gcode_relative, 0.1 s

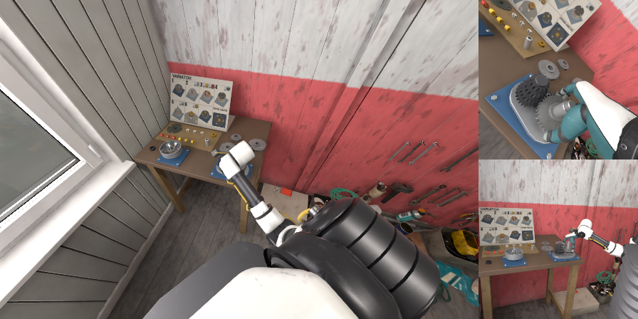R 466 -346 886, 3 1 -100, 79 -61 2, 80, tips 15 0 124, 23 95 127, 6 95 125, -10 43 56, -22 41 51. Base. Head -36 48. Camera 62 -51 1490, 53 -40 -75, -59 -80 1

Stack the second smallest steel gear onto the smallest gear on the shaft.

G91 G1 X0.0 Y0.0 Z0.0 A0.0 B0.0 C0.0 S77.5
M100 (thumb) 0.0 -9.2 -0.5
M100 (index) 0.5 4.5 -0.5
M100 (middle) -0.5 5.5 0.0
